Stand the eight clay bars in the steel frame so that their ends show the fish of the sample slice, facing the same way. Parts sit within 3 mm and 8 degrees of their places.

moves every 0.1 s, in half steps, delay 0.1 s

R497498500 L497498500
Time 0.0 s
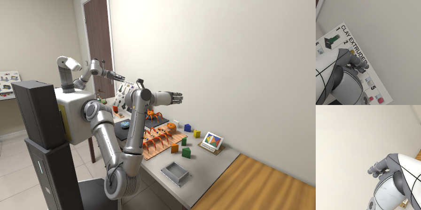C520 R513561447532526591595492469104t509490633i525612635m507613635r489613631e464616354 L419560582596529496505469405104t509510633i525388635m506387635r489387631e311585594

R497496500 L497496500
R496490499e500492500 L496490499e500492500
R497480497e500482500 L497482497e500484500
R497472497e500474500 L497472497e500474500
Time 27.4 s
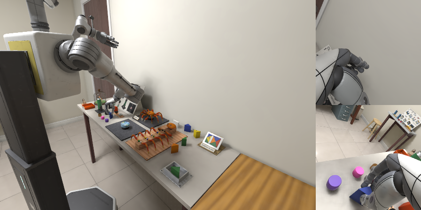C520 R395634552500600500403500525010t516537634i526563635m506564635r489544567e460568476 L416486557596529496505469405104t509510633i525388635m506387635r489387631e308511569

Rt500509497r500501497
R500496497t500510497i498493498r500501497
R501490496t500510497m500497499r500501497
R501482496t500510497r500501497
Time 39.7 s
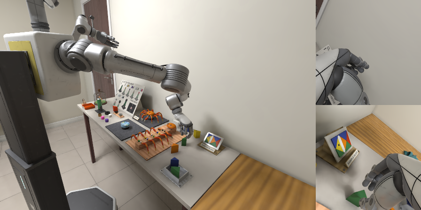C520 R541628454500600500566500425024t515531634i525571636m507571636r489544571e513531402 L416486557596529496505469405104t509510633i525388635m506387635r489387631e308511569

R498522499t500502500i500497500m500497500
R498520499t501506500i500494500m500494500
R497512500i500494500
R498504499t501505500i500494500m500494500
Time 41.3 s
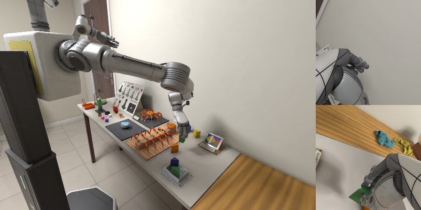C520 R534619440501600501517501402010t516537634i526564635m507563635r489545563e512526394 L416486557596529496505469405104t509510633i525388635m506387635r489387631e308511569

R454490414499600502500t500510497r500501498
R454496414497600503500t500510497r500501499
R453498415500600503500t500510497
R453498415500600503500t500510497
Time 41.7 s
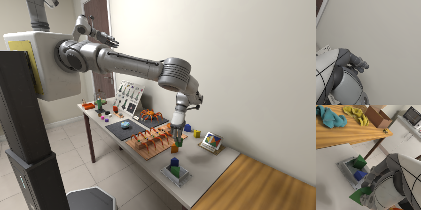C520 R525616423501600500449500414010t516537634i526564635m507563635r489546560e510522381 L417486557596529496505469405104t509510633i525388635m506387635r489387631e308511569

R453496415499600502500t500510497
R454498417499598502500t500510497
R461498425502588501500t500510497
R467500435502574501500t500510497
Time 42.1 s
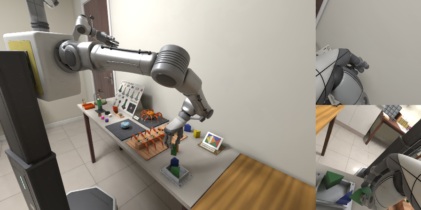C520 R516615406500600499406499467010t516537634i526564635m507563635r489546560e504512365 L417486556596529496505469405104t509510633i525388635m506387635r489387631e308511569

R477506458500548500500t500510497
R486512479500526500500t500510497
R495508491501512498500t500510497
Rt499510497
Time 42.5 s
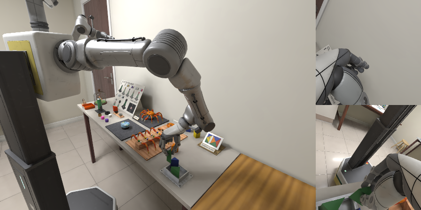C520 R512617397499600499400499505010t516537634i526564635m507563635r489546560e500504359 L416486557596529496505469405104t509510633i525388635m506387635r489387631e308511569

Rt499510497
Rt499510497
Rt499510497
Rt499510497
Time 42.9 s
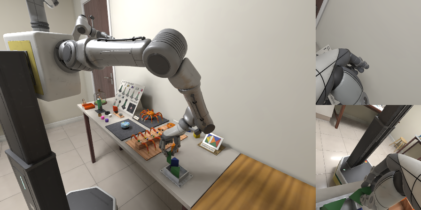C520 R512617397500600499400500506010t516537634i526564635m507563635r489546560e500504358 L417486557596529496505469405104t509510633i525388635m506387635r489387631e308511569

R497504500500498503500t499510497
R497516500t499510497
R497524500499498502500t499510497m500497499
R497528500t499510497
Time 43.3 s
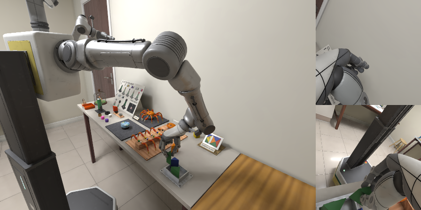C520 R512619397499600500400499505010t516537634i526564635m507563635r489546560e500507358 L416486557596529496505469405104t509510633i525388635m506387635r489387631e308511569

R500528500t499510497
R498528499500500500500t499510497
R498526499t499510497
R496524499t499510497
